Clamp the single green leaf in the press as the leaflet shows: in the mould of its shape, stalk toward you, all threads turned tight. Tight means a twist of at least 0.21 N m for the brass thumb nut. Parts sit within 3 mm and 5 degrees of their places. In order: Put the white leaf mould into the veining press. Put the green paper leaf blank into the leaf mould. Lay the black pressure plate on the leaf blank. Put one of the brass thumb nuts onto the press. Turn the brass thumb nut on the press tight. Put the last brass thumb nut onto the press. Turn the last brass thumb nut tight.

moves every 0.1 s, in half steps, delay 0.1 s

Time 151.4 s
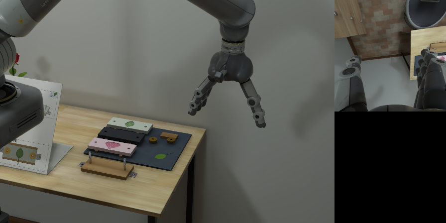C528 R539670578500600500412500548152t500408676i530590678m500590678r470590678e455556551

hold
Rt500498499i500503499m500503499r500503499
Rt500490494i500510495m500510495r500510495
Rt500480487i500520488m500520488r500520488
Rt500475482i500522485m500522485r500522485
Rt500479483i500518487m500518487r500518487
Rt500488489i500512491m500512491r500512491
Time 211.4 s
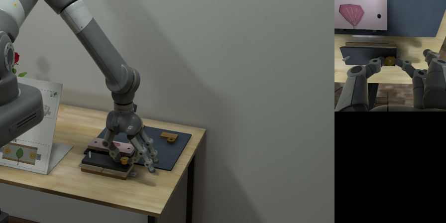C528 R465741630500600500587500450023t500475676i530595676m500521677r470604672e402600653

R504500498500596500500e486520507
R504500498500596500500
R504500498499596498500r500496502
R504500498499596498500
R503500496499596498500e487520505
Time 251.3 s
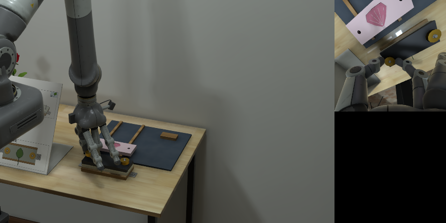C528 R436741640500600500563500423026t500473676i530623658m500523678r470622660e427573633

Rt500504499m500494498r500503497
Rt500508498i500496503m500489496r500500499
R500500500501504502500t500511497i500492507m500485494r500496503
R500500500501526502500r500494505
R500500500500550500500t500510497i500492506m500485494r500495504
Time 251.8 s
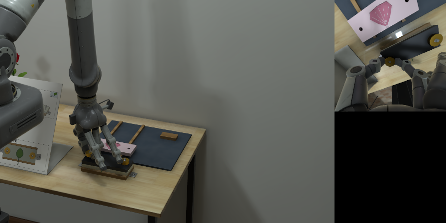C528 R436741640500600500566500425023t500475676i530621660m500521678r470616665e428574632

R498498501499572498500i500492506r500497502
R498498501500590500500i500493505r500497502
R498500501500596500500i500492505
R500500500500596500500t500509497r500497502e454506524
R498500501499596498500i500494503
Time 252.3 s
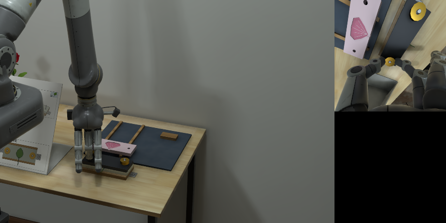C528 R436741640499600500491500400022t500475676i530608670m500521678r470609669e420574637

R498500501499594498500t500507498i500497502m500488496
R500498500500578500500t500502499i500501500m500496499r500501499
R500498500500556500500t500499500i500503498m500501500
R500498500500508500500t500498500m500502500
R500496500500460500500t500497500m500503500
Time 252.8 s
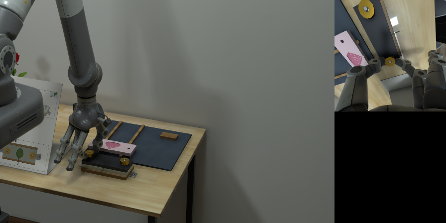C528 R435741640500600500429500429025t500474676i530606671m500523678r470608670e415575639

R499494498500428500500t500496500m500503500
R501496497500410500500i500501500
R502498499500404500500t500499500i500503499m500503500r500502499e536492482
R503500501500404500500i500507495r500507495e543494478
R500502500500404500500i500510492r500510492
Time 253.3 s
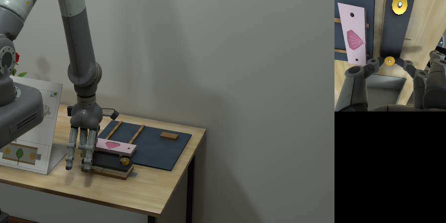C528 R436740640500600500489500401032t500470676i530609670m500526678r470609669e420573636

R500502500501408502500t500504500i500513489m500495500r500513489
R500502500501422502500t500505500
R500504500500440500500t500505500m500494500
R502504499500468500500t500505500m500498500r500503498
R500502500500490500500t500502499m500496498r500501500
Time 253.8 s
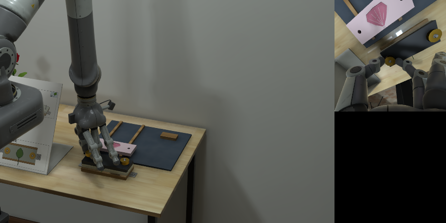C528 R436741640500600500564500423026t500474676i530619662m500523679r470623658e428573632

Rt500505498i500502498m500490496r500495504
Rt500508497i500497502m500485495r500492507
R500500500500506500500t500509497i500494505m500485495r500491508
R500500500500526500500t500509497i500494505r500493505
R500500500500550500500i500496503r500494504
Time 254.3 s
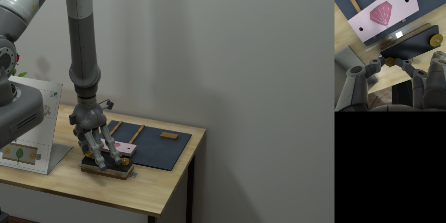C528 R436741640500600500564500423023t500475676i530613667m500521678r470615665e428574632

R500500500500574500500i500496502r500494504
R499500498500590500500i500497502r500493504e481500512
R499500498500594500500i500498502r500493504
R498500501500594500500i500495503r500494503e458504524
R498500501498596501500i500497502r500494503e448506526
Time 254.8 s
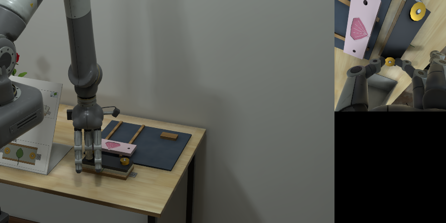C528 R436741640500600500491500400023t500475675i530609669m500521678r470604672e422574636

R498500501498594501500t500507498i500501500m500489497r500496502
R498500501500584500500t500502499i500506496m500496499r500501500
R498500501499558498500t500499500m500501500r500504498
R500496500499508498500t500498500i500503498m500502500
R500496500500460500500t500497500m500503500
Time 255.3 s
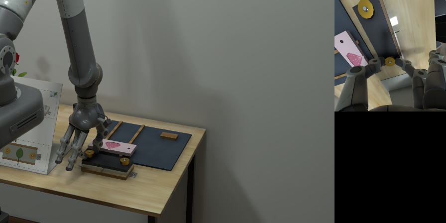C528 R435741640500600500429500429025t500474676i530608670m500523678r470603673e415575639

R501496497500428500500t500497500m500503500
R502496499500410500500
R502496499500404500500
R500500500501404502500i500503498m500501500r500503498
R502502499501404502500i500509493m500501500r500511492
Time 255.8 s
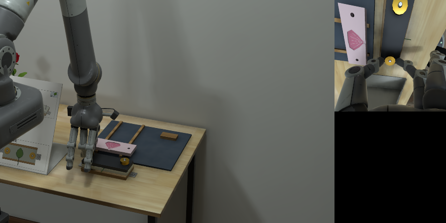C528 R436740640500600499489499401032t500471676i530609669m500526678r470605672e421573635

R503502501500406500500t500504500i500515488m500495500r500520485
R500504500500420500500
R498504501501440502500t500505500m500494500r500510492
R500502500501468502500t500501500m500497499
Rt500503499i500499501m500492497r500498502
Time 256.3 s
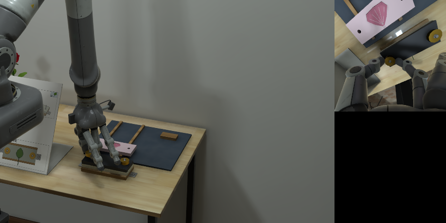C528 R436741640500600500566500425026t500474676i530624658m500523679r470624657e428574632

Rt500507497i500494505m500487495r500493506
Rt500509497i500491508m500486495
R500500500500506500500t500509497i500492507m500485495r500492506
R500500500500526500500i500492506r500492506
R500500500500550500500i500492506r500492506
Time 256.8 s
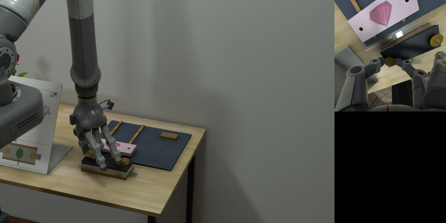C528 R436741640500600500564500423023t500475675i530616664m500521678r470616664e429574632

R500500500500572500500r500492505
R497500499499590498500i500498501r500492505
R498500501499596498500r500492505
R498500501500596500500r500492505
R498500501500594500500i500497502r500492504e458504524
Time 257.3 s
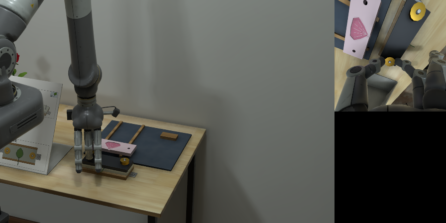C528 R436741640500600500491500400023t500475675i530608670m500521678r470604672e424574634

R498500501500592500500t500507498m500489496r500497502
R498500501500578500500t500502499i500499501m500496499r500502499e468504516
R500500500500556500500t500499500i500502499m500501500r500505497
R500498500500508500500t500498500m500502500
R500496500500460500500t500497500m500503500
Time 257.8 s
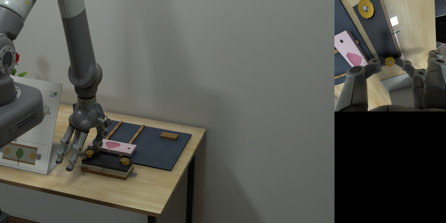C528 R435741640500600500429500429026t500473675i530607671m500522678r470602673e417575638

R500494500500428500500t500497500i500501499e520492486
R502496499500410500500t500498500i500503498m500504500r500503498
R502498499500404500500i500510493r500512493
R502500499500404500500r500514491
R500500500500404500500i500507495r500514490
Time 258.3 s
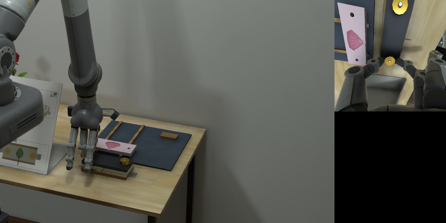C528 R436740640500600500489500401032t500471675i530610669m500526678r470608670e423573635

R500502500500408500500t500503501i500511490m500495500r500510491
R502504499501422502500t500504501
R500506500501440502500t500504500m500495500
R502504499500468500500t500505500m500499500
R500500500t500504498i500501500m500495498r500504496
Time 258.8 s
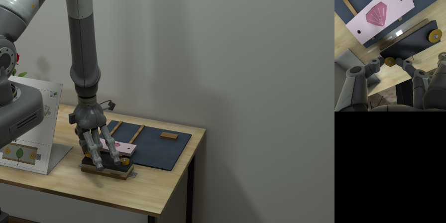C528 R436741640500600500564500423027t500473676i530623658m500524678r470620661e429574632

R500500500500500500500t500507497i500497503m500490496r500501499
Rt500509496i500493506m500485494r500497503
R500500500500504500500t500506498i500491508m500490497r500494505
R500498500500526500500t500504499i500491507m500493498r500494505
R500498500500550500500r500494504
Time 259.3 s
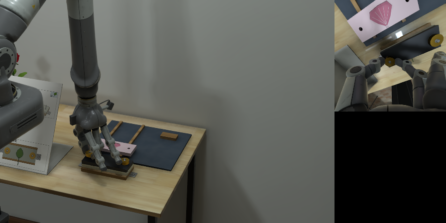C528 R436741640500600500566500425024t500474675i530615665m500522677r470616664e429574632

R499498498500574500500m500494498
R499500498500590500500t500505499i500499500m500492498r500497502
R500500500500594500500t500506498m500491497r500494503
R498498501500594500500t500507498i500501500m500489497r500494504
R498500501499596498500t500509497m500488496r500494503
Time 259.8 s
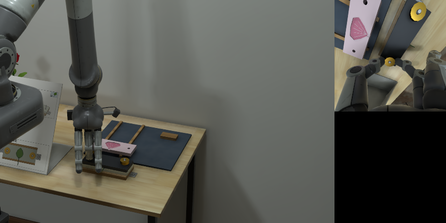C528 R436741640499600500491500400024t500474676i530605672m500522678r470606671e425574634

R498500501499592498500t500507498i500502499m500491497r500496502e458504524
R498498501500578500500t500502499i500499501m500497499r500500499
R500498500500556500500t500499500i500495503m500501500r500504498e476502510
R500496500500508500500t500497500i500497502m500502500
R500494500500460500500t500497500m500503500
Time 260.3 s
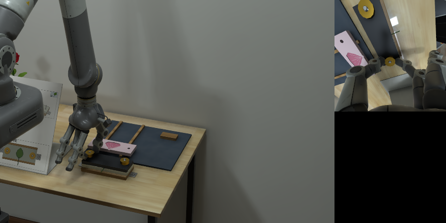C528 R436741640500600500430500429026t500474676i530606672m500523678r470604672e418575638

R500496500500428500500t500497500i500503498
R501498497500410500500t500499500i500508495m500503500r500505497
R501498497500404500500i500508494r500511492
R502498499500404500500i500514490r500512491
R501500502500404500500i500510492m500501500r500510492
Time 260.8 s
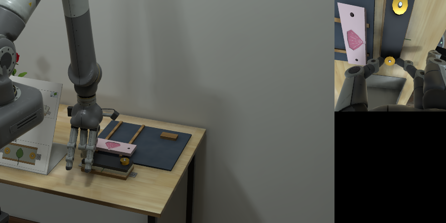C528 R436740640500600500499500400033t500471676i530607671m500527678r470613666e425573633

R501504502501408502500t500504500i500516487m500496500r500509492
R500506500501422502500
R502504499500440500500t500504500m500495500
R500502500500468500500t500499500m500495500
Rt500501500m500499500
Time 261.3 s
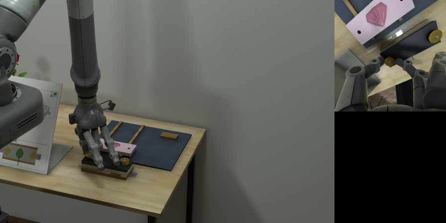C528 R436741640500600500566500425027t500473676i530620661m500524678r470624657e429574632

Rt500504499i500503497m500494498r500498502
Rt500508498i500498501m500489496r500495504
R499500498500504500500i500494505m500491497r500493506
R499500498500524500500i500493505m500490497r500492506
R499500498500550500500t500507498i500495504r500492506
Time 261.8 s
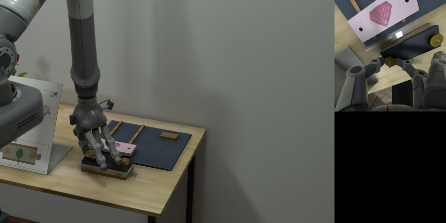C528 R436741640500600500564500423025t500474676i530614666m500522678r470619661e429574632

R499500498500574500500t500508498i500496503m500489497r500492506
R499500498500590500500t500509497i500494504m500488496r500492505
R497500499500594500500t500510497i500497502m500487496r500492505
R498500501500594500500m500486495r500492505
R498500501498596501500i500499501r500492504e456502524
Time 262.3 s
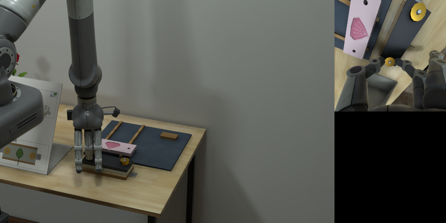C528 R436741640500600500491500400024t500474676i530607671m500522678r470607669e428574632

R498500501498592501500t500507498m500490497r500495503e446504530
R498500501499580498500t500502499i500499500m500496499r500502499e458504524
R498500501499556498500t500499500m500501500r500505497
R500498500500508500500t500498500i500501499m500502500
R500496500500462500500t500497500m500503500
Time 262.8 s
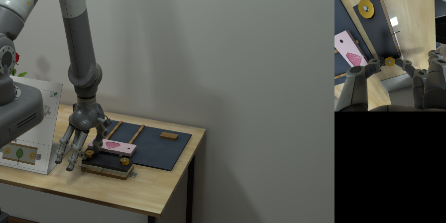C528 R435741640500600499430499428027t500473676i530606671m500523678r470605671e419575637

R500494500500428500500
R502496499500410500500i500503498m500503500r500504498
R502498499500404500500i500510493r500509494
R502500499501404502500i500513490m500502500r500511493
R500500500501406502500i500512491r500510493
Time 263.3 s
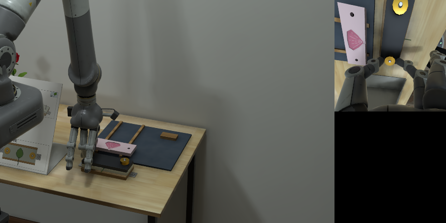C528 R436740640500600499499499400033t500470676i530613666m500527678r470612666e426573633

R500502500500408500500t500504500i500509492m500496500r500511492
R500504500500422500500t500505500m500495500
R503506501501440502500t500505500i500502498m500495500
R502504499501468502500t500502500m500495500
R500500500500492500500t500502499i500504496m500496499
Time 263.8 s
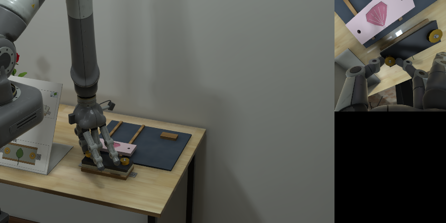C528 R436741640500600500566500425027t500473676i530621661m500524678r470625657e429574632

Rt500506498i500500499m500491497r500497503
Rt500510496i500496503m500486494r500492507
R500500500500506500500t500510497i500494505r500491507
R500500500500526500500t500511497i500494504m500485495r500491507
R499498498500550500500i500496503r500492506
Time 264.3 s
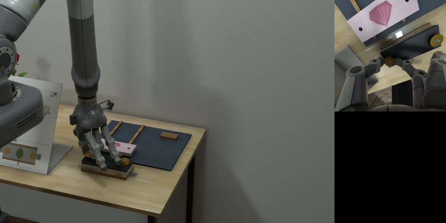C528 R436741640500600499564500423025t500474676i530613667m500522678r470617664e429574632

R499498498500572500500t500510497i500496502r500492505
R499500498500588500500i500495503r500492505
R499500498500594500500r500492505
R497500499500596500500i500494504r500492505
R497500499499596498500e468502516
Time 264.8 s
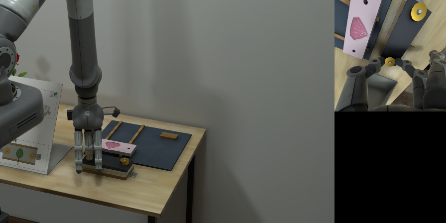C528 R436741640499600500491500400024t500474676i530607671m500522678r470605671e428574632

R498500501499592498500t500508498i500496502m500489497r500497501
R498500501500576500500t500503499i500501499m500496499r500502499e460506523
R500498500500554500500t500499500i500504497m500501500r500505497
R500498500500508500500t500498500m500502500r500504498
R500496500500460500500t500497500m500503500
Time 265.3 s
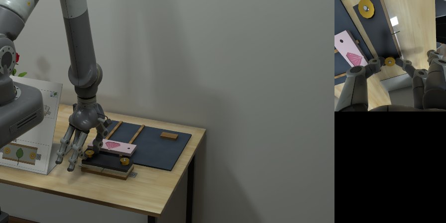C528 R436741640500600500430500428026t500473676i530604672m500523678r470603673e420575637

R500494500500428500500t500497500
R500496500500410500500i500502499m500503500r500501499
R502498499500404500500t500499500i500509494r500510493
R502500499500404500500i500513491r500514490
R500502500500406500500i500513490r500515489
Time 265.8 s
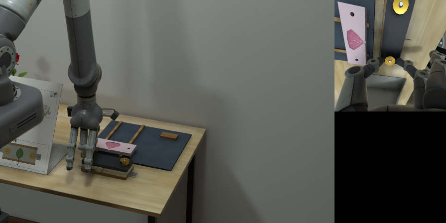C528 R436740640500600500490500401033t500470676i530609669m500527678r470607670e425573633

R500502500501408502500t500505500i500511491m500495500r500512490
R502504499501422502500m500494500
R502504499500442500500t500505500m500494500
R500502500500468500500t500501500m500494500
Rt500503499m500496499
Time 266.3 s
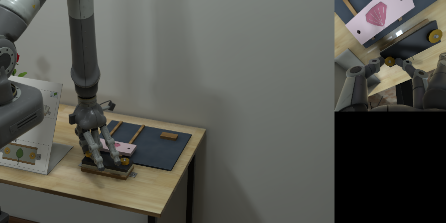C528 R436741640500600500566500425026t500473676i530624657m500523679r470624657e429574632

Rt500506498i500496504m500491497r500497503
R500502500t500510497i500493506m500487495r500494505
Rt500508498i500493506m500489496r500493506
Rt500507498i500492506m500491497r500492506
R500500500500514500500t500505499i500492506m500493498r500492506
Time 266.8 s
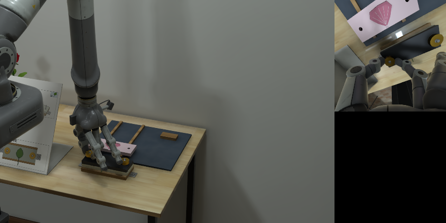C528 R436741640500600500567500426024t500474676i530618663m500522678r470619662e429574632

R500500500500536500500i500492506r500492506
R500500500500560500500t500506498i500492505m500492497r500492505
R499500498500582500500t500507498i500494504m500490497r500492505
R497500499500594500500t500508497i500495503m500489496r500492505
R498500501500596500500i500494503m500488496r500492505
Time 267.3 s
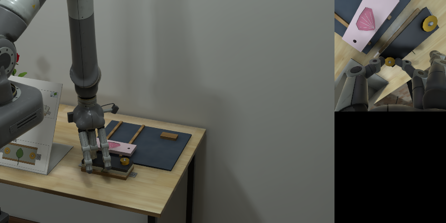C528 R436741640500600500519500402024t500474676i530607670m500521678r470607670e429574632

R498500501500594500500t500510497m500486495r500492504
R498500501500594500500t500510497i500495503m500485495r500493504e463502521
R500500500500586500500t500505499i500500501m500492498r500499501e451504527
R498500501499570498500t500499500i500503499m500501500r500504498
R500498500t500498500i500503498m500502500r500505497
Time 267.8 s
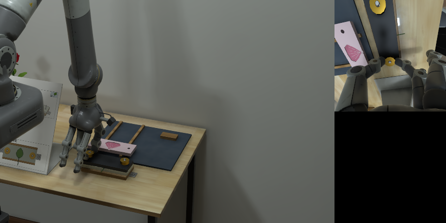C528 R435741640500600500437500423023t500474676i530602674m500521678r470599675e422574636

R502496499498482501500t500497500m500503500
R502496499498440501500t500496500m500504500
R500496500500416500500
R502496499502406499500
R502498499501404502500t500500499i500510494m500502500r500511494
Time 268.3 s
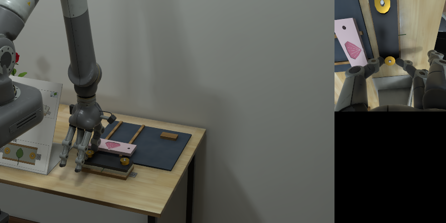C528 R435741640500600499471499404033t500470676i530604672m500526678r470603672e426573633

R500500500501406502500t500501500i500515490r500514491
R498502501500406500500i500513491r500515489
R502504499500414500500t500504500i500512490m500494499r500513490
R502506499500430500500t500505500m500494500
R500504500500454500500t500505500
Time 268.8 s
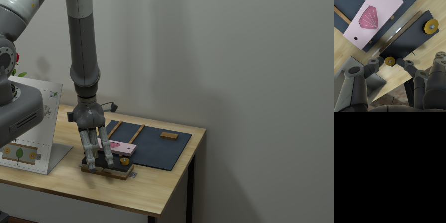C528 R436741640500600500556500417030t500472676i530622660m500525678r470622659e429574632

Rt500500501i500502498m500495500
R500500500501498502500t500501500m500497499
Rt500505498i500498502m500492497r500497503
Rt500509497i500493506m500487495r500493506
R500500500500514500500t500510496m500486494
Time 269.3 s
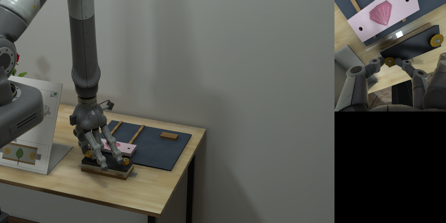C528 R436742640499600500567500426024t500474676i530624658m500521678r470623658e430574631

R500500500499538498500t500510497i500492506m500485495r500492506
R500498500499562498500i500492506r500492506
R500498500500584500500i500492506r500492506
R500500500500594500500i500492505r500492505
R500500500500596500500i500492505r500492505
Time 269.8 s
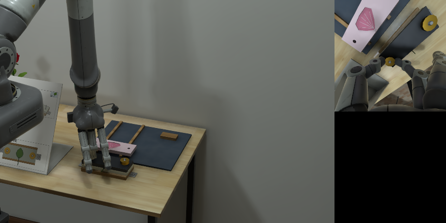C528 R436742640500600500518500402022t500475676i530612668m500521678r470611668e428574632

R498498501500596500500i500492505r500493504
R498500501500596500500i500492505r500493504
R498500501499588498500t500505499i500498501m500492498r500498501e464502518
R500498500499572498500t500499500i500504497m500499500r500503498
R500498500500534500500t500498500m500501500r500505497
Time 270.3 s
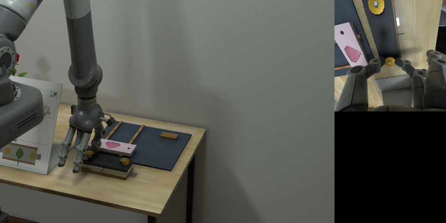C528 R435742640500600500435500424023t500475676i530602673m500521678r470602673e422574636

R500496500500482500500t500497500m500503500
R502496499500440500500t500497500m500504500
R499496498500416500500
R499496498500406500500t500499500i500503498m500503500r500504498
R502498499500402500500i500510493r500510493
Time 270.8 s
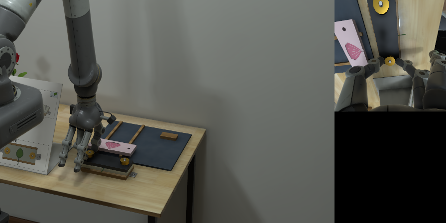C528 R435741640500600500469500405031t500471676i530607670m500526679r470607670e426573633

R500500500501402502500i500513491r500513491
R501502502501404502500t500499500i500512492r500512491
R503504501500414500500t500506500i500510492m500494500r500510492
R500506500500430500500
R500504500500454500500m500494500
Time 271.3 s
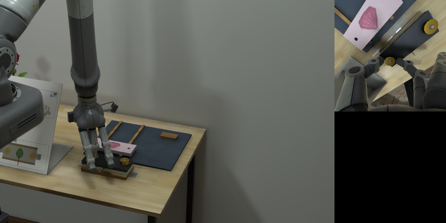C528 R436741640500600500549500413031t500471676i530622659m500526679r470622659e429573632

R502502499500480500500t500501499i500502498m500497499
Rt500504498i500501499m500492497r500499501
Rt500508497i500497502m500487495r500494505
Rt500510496i500493505m500485494r500491507
R500498500500514500500t500510497i500492506m500486495r500492507
